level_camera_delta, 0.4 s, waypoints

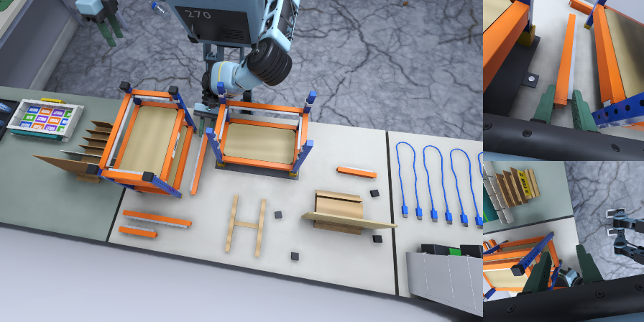R -428 506 608, -5 98 -20, 15 21 97, 39. L -187 809 410, -21 57 -79, -98 -14 16, 25. Base. Camera 834, -4 94 34, 100 5 0

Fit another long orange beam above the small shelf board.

R500500500 L508417530500500500475 B500500500
